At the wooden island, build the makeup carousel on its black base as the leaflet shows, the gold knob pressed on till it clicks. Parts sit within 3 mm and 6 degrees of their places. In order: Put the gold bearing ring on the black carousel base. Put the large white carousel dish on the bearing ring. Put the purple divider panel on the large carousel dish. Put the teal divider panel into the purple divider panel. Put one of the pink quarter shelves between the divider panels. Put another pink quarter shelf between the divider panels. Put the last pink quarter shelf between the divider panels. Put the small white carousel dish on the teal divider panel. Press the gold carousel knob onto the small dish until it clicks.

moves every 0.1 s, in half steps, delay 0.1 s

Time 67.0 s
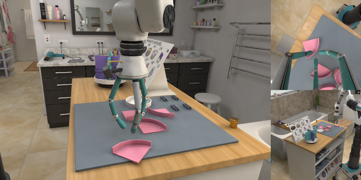C519 R499572370500600500470500596027t500480699i517510700m483510700e481416340

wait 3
R497498502
hold
R498498504
R499498506
hold
hold
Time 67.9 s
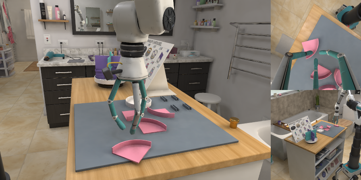C519 R499572371500600500470500596027t500480699i517510700m483510700e481416340

R497498502
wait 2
R497514502500502500500
R497530502
R496546501
R497552502500502500500e535548513
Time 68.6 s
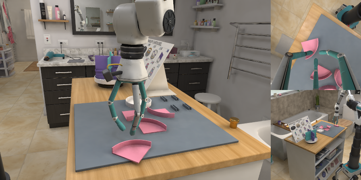C519 R499575371500600500471500596027t500480699i517510700m483510700e484419342

R496548501e533548513
R497540502
R496526501
hold
hold
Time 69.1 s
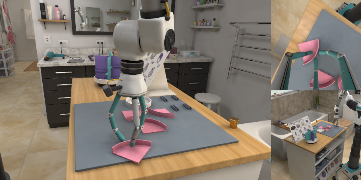C519 R499583371499600500472500596027t500480699i517510700m483510700e489425345

hold
hold
Rt500513500i490494500m512493500
Rt500514500i488493500
Rt500512499
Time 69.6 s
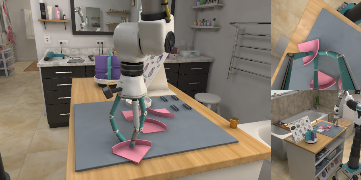C519 R499583371499600500472500596007t500491700i509506700m492505700e489425345

Rt500506499
Rt500508498i496497499m504497499
Rt500511496i495496498m505495498
Rt500513495i494494497m506494497
Rt500514494i493492497m507492496
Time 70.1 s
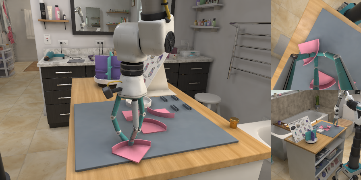C519 R499583371499600500472500596002t500495699i506506700m494506700e489425345

Rt500515494i493490496m507489495
Rt500516493i492488495m507487494
hold
hold
Rt500501500i500497500m501498501
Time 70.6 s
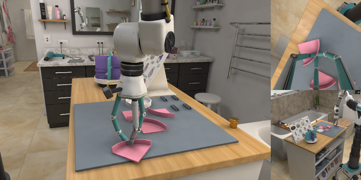C519 R499583371499600500472500596001t500495699i506505700m494505699e489425345

Rt500502500i500496500m501496501
R497494502t500504499i499494499m502494500
R497482502t500507498i498492498m503492499
R497468502t500511496i496492497m504492497
R497460502t500514495i495492497m505491496
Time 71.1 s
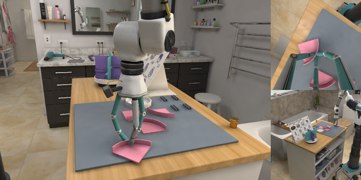C519 R499582371499600500472500596002t500493700i507503700m494504701e488423344

R495460504
R494470502
hold
hold
hold
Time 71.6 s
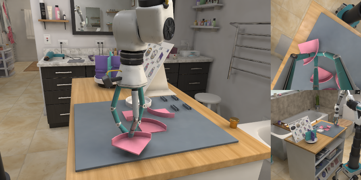C519 R498576371499600500472500596001t500493700i506504700m494504700e485420342

hold
R492490519500492500500
R484480538500484500500
R470468566500472500500e509486528
R460460589499462498500e512484536
R450454606499454498500e514486542
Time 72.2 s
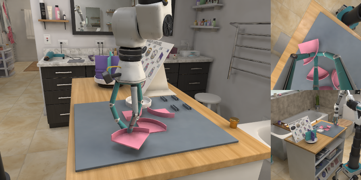C519 R496573377499600500463500593001t500493700i506504700m494504700e486417346

R446454614499450498500e518492539
R443456619500448500500
R441458621500448500500
R441460621500448500500
R440464622502448499500
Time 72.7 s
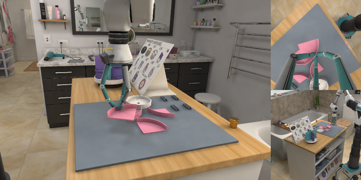C519 R486565400500600500434500575001t500493700i506504700m494504700e490416354

R440466622502448499500
R438470623502450499500
R438472623500448500500
R438474623500448500500
R438474623499448498500
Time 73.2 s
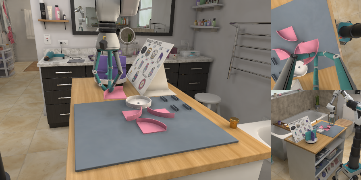C519 R475559424500600500412500547001t500493700i506504700m494504700e499428364

R437476621500450497500
R435478623502450499500
R435480623502448499500
R435482623502448499500
R434484621500448500500
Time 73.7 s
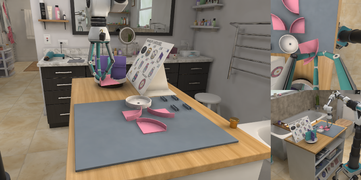C519 R464555449501600500401501513001t500493700i506504700m494504700e508455381

R434488621500450497500e494658618
R434490621500450497500e479642627
R434492624500448497500
R434494624500448497500
R434498621499448498500
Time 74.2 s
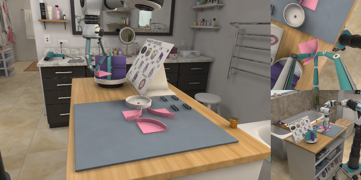C519 R452554473501600500403501478001t500493700i506504700m494504700e504485407

R437500621500448500500
R442506622502448499500
R454512624502450499500
R483518616502456499500
R515520605502466499500
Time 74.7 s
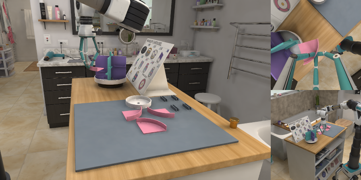C519 R441555498501600499416500445001t500493700i506504700m494504700e493496431

R535518582502478499500
R538514556
R527508532
hold
hold
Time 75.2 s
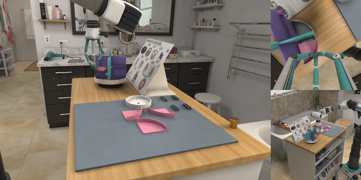C519 R447559512501600499424500435001t500493700i506504700m494504700e490496436

hold
R499498498502500499500
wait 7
R496496495
hold
R498496494
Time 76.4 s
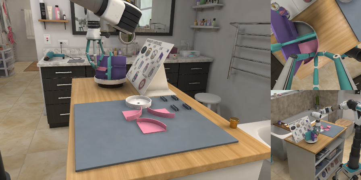C519 R448559513502600500424501435001t500493700i506504700m494504700e490496436

hold
R498496497
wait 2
R505504506502500499500
R510512513
R511516514503500498500
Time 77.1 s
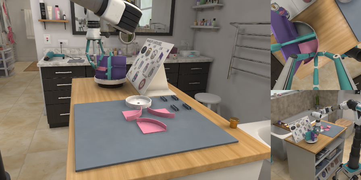C519 R448559513502600500424502435001t500493700i506504700m494504700e490496435

R509518511
R505518506
R501518502
hold
hold
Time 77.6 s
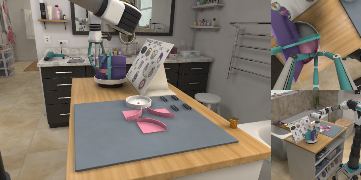C519 R450563515503600501424503435001t500493700i506504700m494504700e490497435

hold
hold
hold
Rt500488499i513507500m487507500
Rt500492497i511506498m489506498
Rt500492497i510506498m490506498
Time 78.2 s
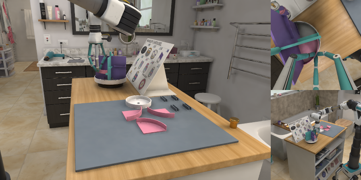C519 R450564515503600502424503435012t500488699i512506699m489506699e490497435

Rt500491500i506504500m494504500
Rt500494502i502501501m498501501
Rt500497503i499500502m500500502
Rt500501502i498499501m502499501
hold
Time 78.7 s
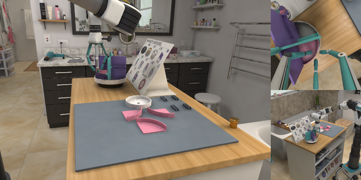C519 R450564515503600502424503435029t500479699i518510700m482511700e490497435

Rt500501500
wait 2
R499476498t500501500i499500500
R498452497
R501432489508490497500
R507426477515480493500
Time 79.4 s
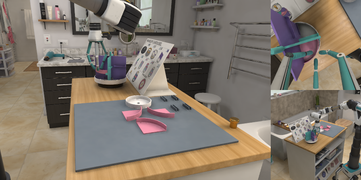C519 R450559515503600502425504434026t500481700i517510700m483510700e490495435

R517428459523470490500
R525432443527464487500
R531442431528460484500
R534450423525460481500
R538458418522460476500
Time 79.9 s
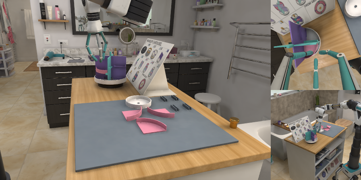C519 R456546506510597521443523421026t500481700i517510700m483510700e501486419

R542466413518460474500
R542472410514458472500
R544476406510458470500
R545482405506458468500
R545486405500460467500
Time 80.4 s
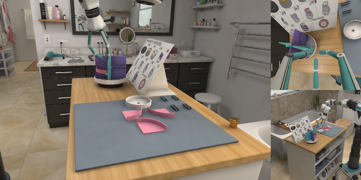C519 R466540489520591535473540412026t500481700i517510700m483510700e508470396

R548492405496460468500
R548496405488460469500
R550502404483460471500
R551504405479462473500
R551508408477462473500
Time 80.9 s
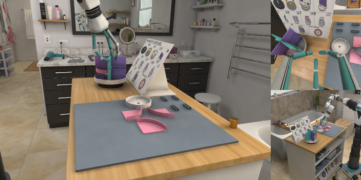C519 R477540470530589536507535407026t500481700i517510700m483510700e507452377

R551512408475462474500
R551516408472462476500
R549520410471462479500e468420439
R550524411469462483500
R550526414467460490500
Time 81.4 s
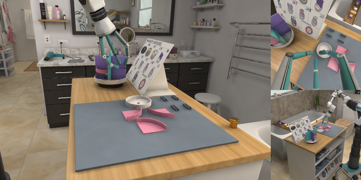C519 R487544452535589528536515408026t500481700i517510700m483510700e502436365

R550530417465460494500
R549534420464462500500
R547538424465462504500
R547540426467462510500
R546544429468460514500
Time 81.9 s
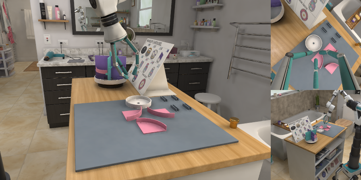C519 R497552435529595515559494420026t500481700i517510700m483510700e496424361

R545548433472460519500
R544552439474460522500
R542556443478460524500
R538560451482462526500
R531560461487464525500
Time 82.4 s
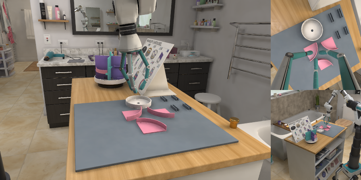C519 R504563422512599503580492440026t500481700i517510700m483510700e496421364

R522554473491470522500
R512544483493478518500
R504528492
hold
hold
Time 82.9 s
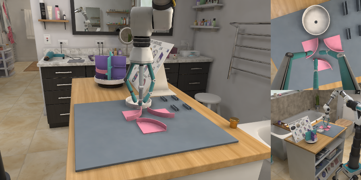C519 R507571418500600499588500452026t500481700i517510700m483510700e499427365

R494500499500498500500
hold
hold
R497514502
R497528502
R497544502
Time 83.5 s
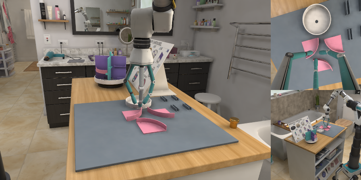C519 R507573418500600499588500453026t500481700i517510700m483510700e500429365

R498552501
R498548501
R498540501
R497524500502500499500
hold
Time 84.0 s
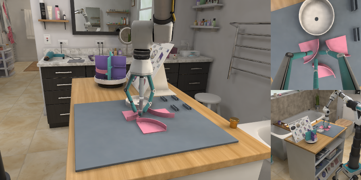C519 R507582419500600500588500453026t500481700i517510700m483510700e503435369

R496504498
hold
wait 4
R496498501
R497498502
hold
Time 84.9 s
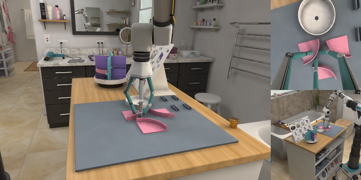C519 R507583419500600500588500453026t500481700i517510700m483510700e503436369

hold
hold
Rt500515499i489493500m510494500
Rm512493500
hold
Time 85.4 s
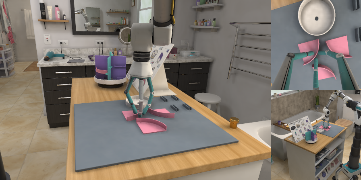C519 R507583419500600500588500453006t500493699i509505700m490506700e503436369

Rt500505499i496497499m505497499
Rt500507498i494496498m506495498
Rt500510497i492494497m507494497
Rt500512495i490492496m509492495
Rt500513494i490491495m510490494
Rt500515494i490489495m510489494
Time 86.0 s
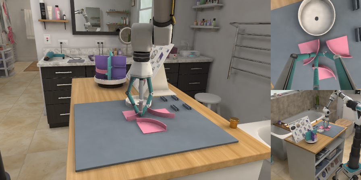C519 R507583419500600500588500453001t500495699i506505700m494505700e503436369

Rt500516494i490487494m511487494
hold
hold
R496482501
R496466501
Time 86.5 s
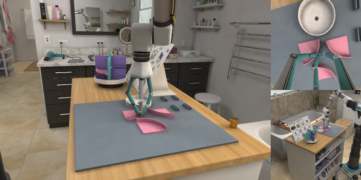C519 R507583419500600500588500453001t500494699i506505700m494504700e503436369

R497456500e489480476
R496458498e490484480
R496470498
hold
hold
